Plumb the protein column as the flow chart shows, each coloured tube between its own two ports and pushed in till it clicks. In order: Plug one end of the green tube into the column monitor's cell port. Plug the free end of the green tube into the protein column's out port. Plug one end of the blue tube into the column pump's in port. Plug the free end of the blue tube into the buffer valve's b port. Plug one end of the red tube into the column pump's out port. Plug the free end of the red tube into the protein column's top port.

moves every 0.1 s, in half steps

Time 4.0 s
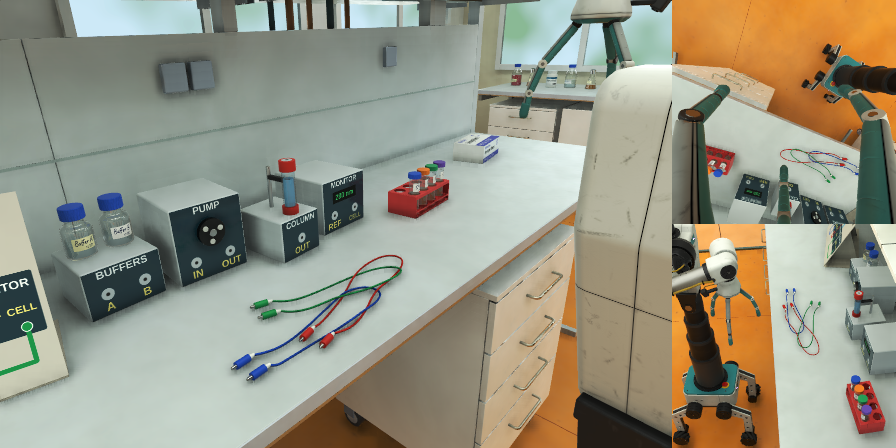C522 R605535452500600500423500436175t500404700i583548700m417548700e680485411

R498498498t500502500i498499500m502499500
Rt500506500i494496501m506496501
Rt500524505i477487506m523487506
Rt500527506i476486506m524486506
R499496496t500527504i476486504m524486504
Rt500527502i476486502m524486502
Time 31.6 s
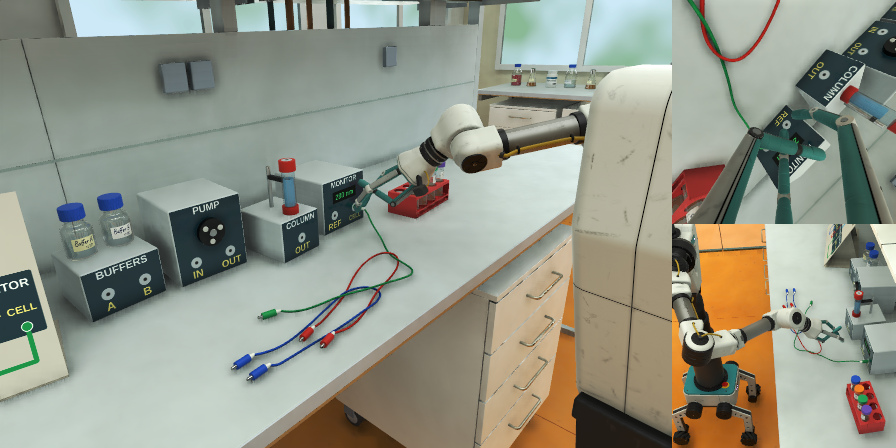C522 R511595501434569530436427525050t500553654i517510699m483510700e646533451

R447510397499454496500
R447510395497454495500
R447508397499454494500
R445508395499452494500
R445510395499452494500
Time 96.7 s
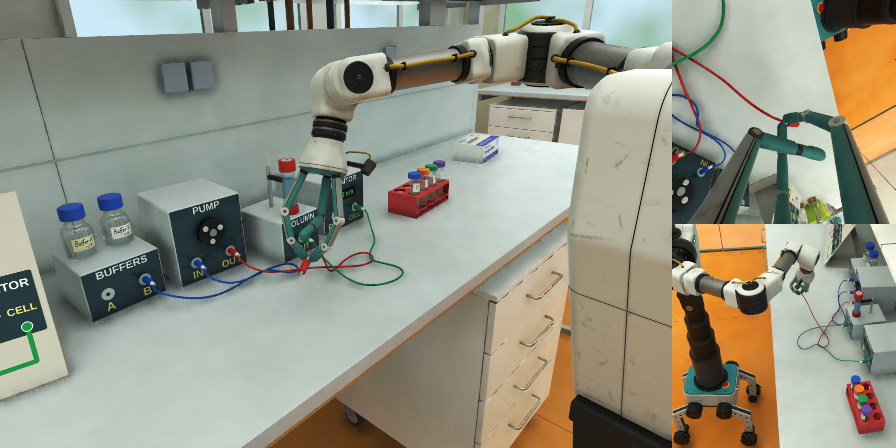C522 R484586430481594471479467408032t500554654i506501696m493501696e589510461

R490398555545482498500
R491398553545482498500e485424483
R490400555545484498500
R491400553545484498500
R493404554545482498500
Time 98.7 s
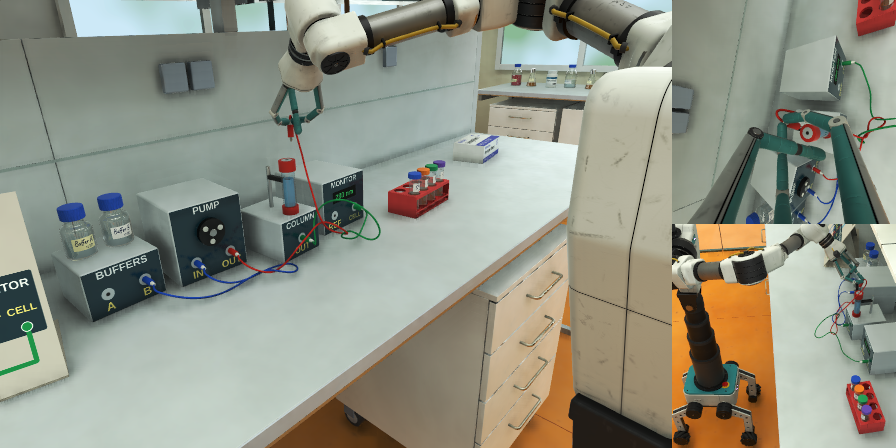C522 R472542501476568569523573435032t500554654i506501696m493501696e582486454

R489518502
hold
hold
hold
hold
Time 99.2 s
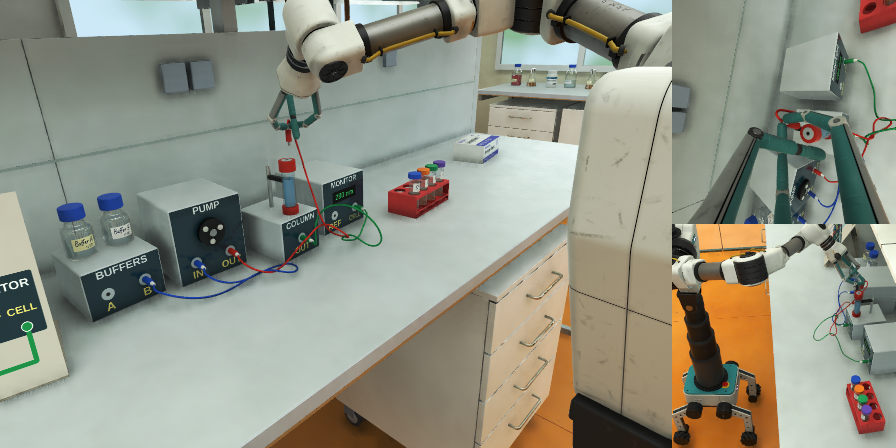C522 R471544501475568569523573436032t500554654i506501696m493501696e581488454

hold
hold
hold
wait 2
R496512485510500504500
R492526474517500505500
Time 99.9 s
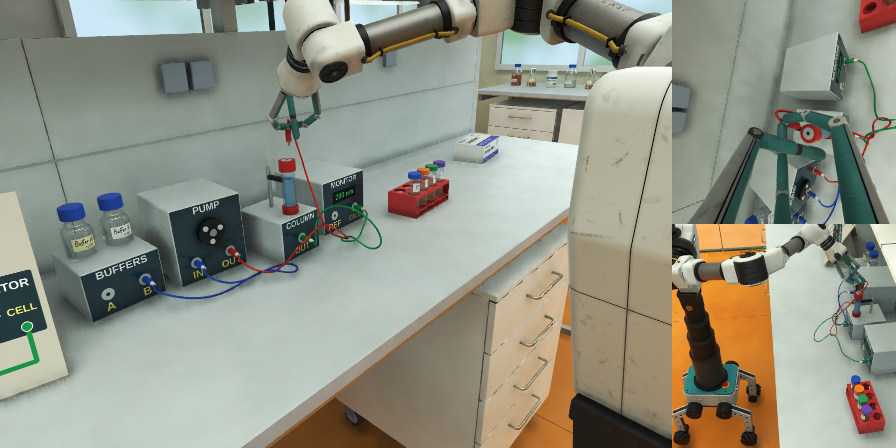C522 R471544501475567570522574437032t500554654i506501696m493501696e581488455

R491536470519500505500
R492532476515500505500
R495524485
R499516492
R499512496
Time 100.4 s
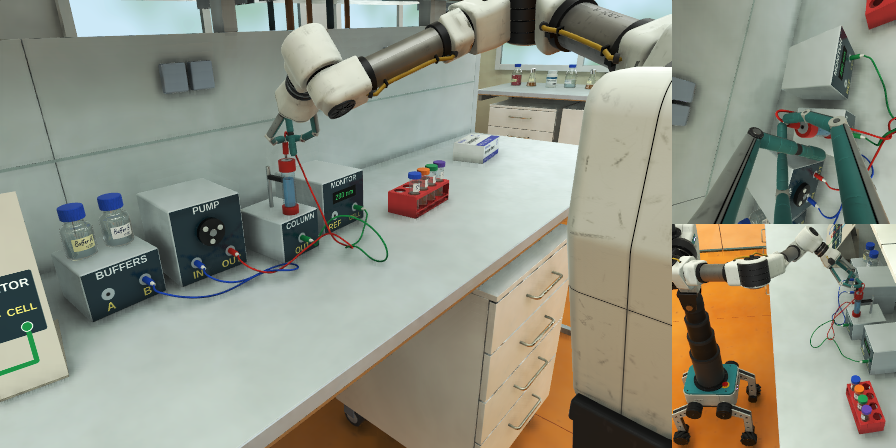C522 R470551497473559576520580444032t500554654i506501696m493501696e578492455

R499510496
R499510492
R500512490e498500500
R502514488e498500500
R500514490e500506502
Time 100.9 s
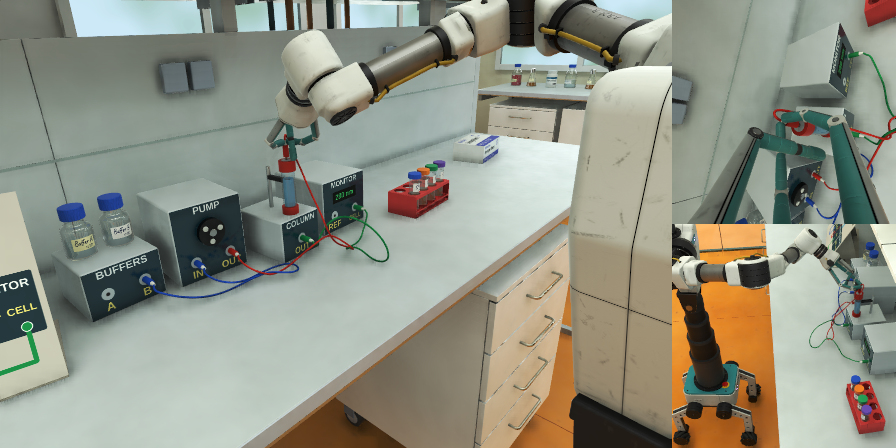C522 R470553496473559576520581444033t500554654i507498695m493498695e578492455

R501512492e502506502
Re502506502
hold
hold
R500510500
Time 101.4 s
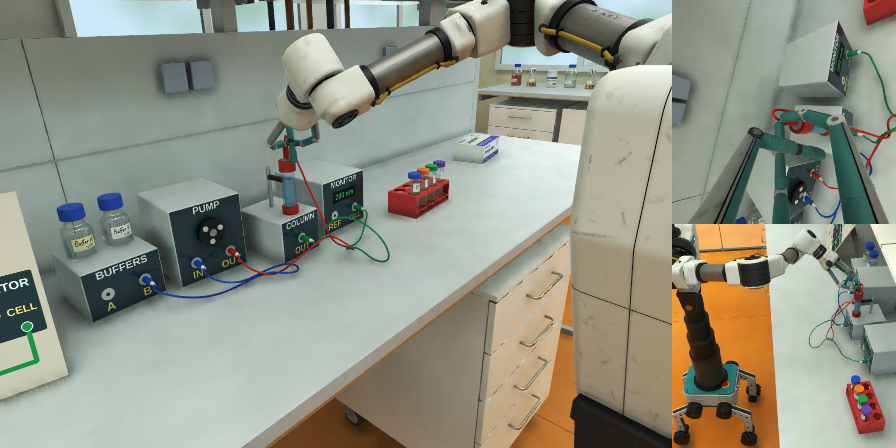C522 R470553496473559576520581444033t500554654i506496694m493496694e578492455

R500516500
R500520498
R503522496i489504498
R503524496i489506498m512505497
R503526496m512506498
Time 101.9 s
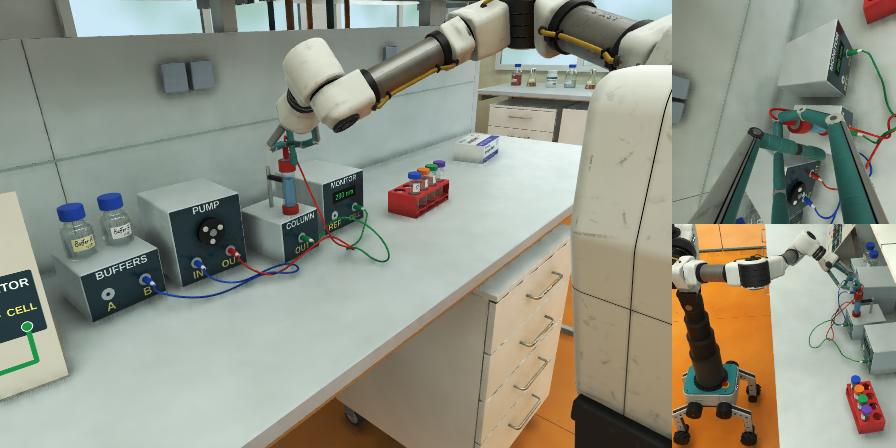C522 R470555495473559576520581445036t500554654i506493693m493493693e578494456

R501524496
R501520496
hold
R500516498
R500506500
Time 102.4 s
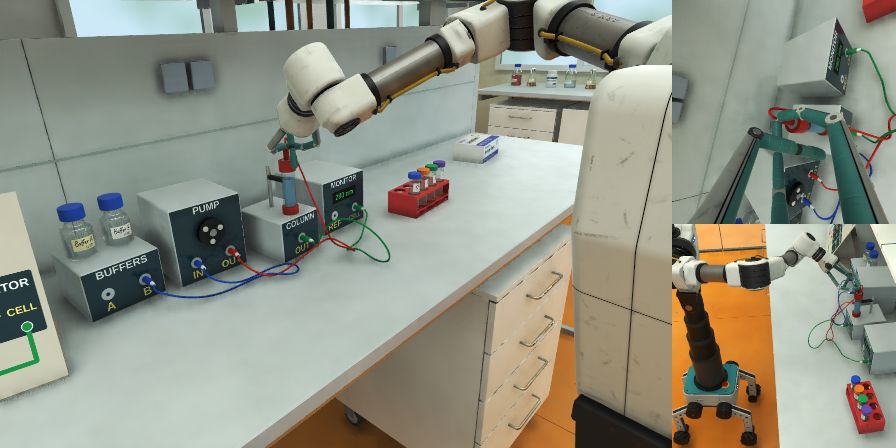C522 R470556495472558576519581445037t500554654i507491693m493492693e577494456

R499494504
R499484508
R498480510
R499484508
hold
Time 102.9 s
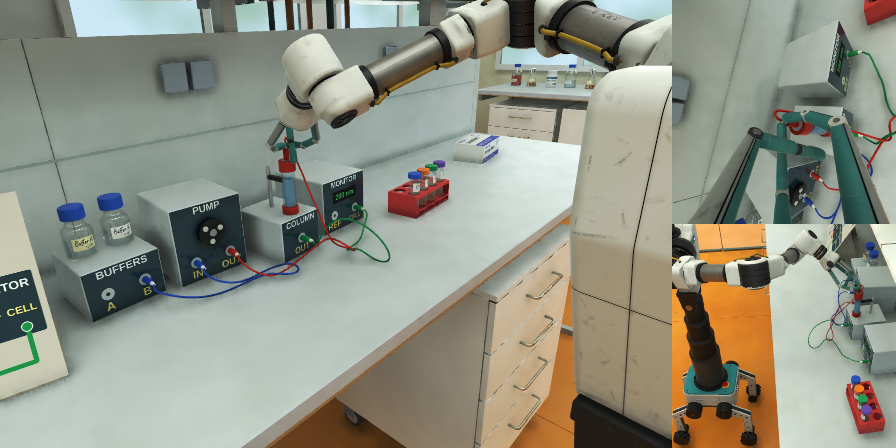C522 R470554497473559576520580444032t500554654i507500695m493500695e578493455

hold
hold
Ri508504499m492504499
Ri506503498m494503498
Ri506503498m494503498
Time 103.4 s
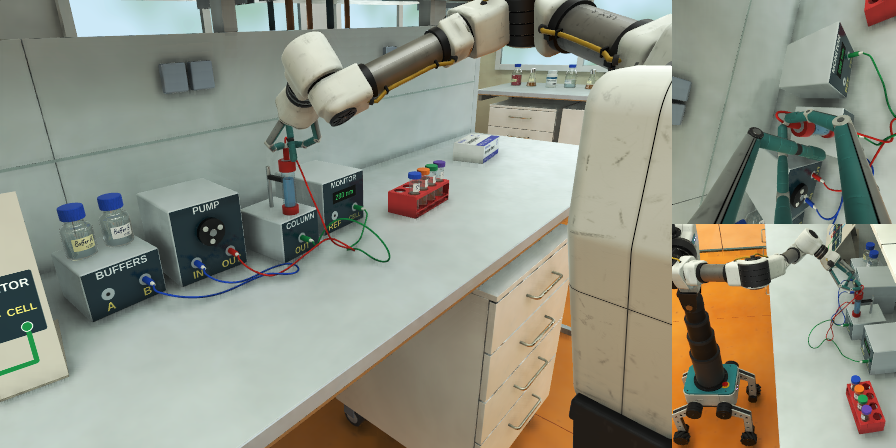C522 R470553497473559576520580444036t500554654i509503694m490503695e578493456

Ri509506502m491506502
Ri506505504m495505504
Ri502503503m499503503
Ri499501503m501501503
Ri499501502
